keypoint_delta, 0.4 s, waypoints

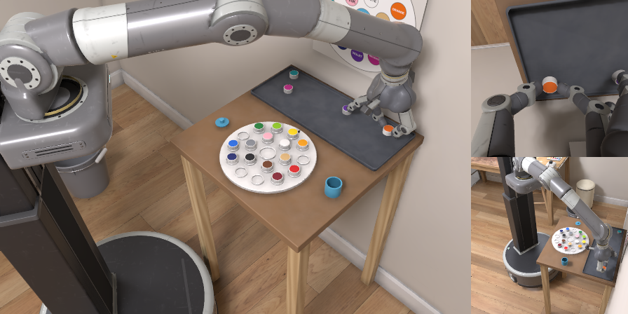R 353 833 885, 14 98 11, -55 -2 84, 23, tips 0 -23 175, 30 114 165, 0 23 177, -30 112 167. Base. Camera 1687, -5 72 69, 100 7 0

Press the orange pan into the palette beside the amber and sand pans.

R423491474491500518503500489t500507497i500487508m500488496r500492505 B500500500
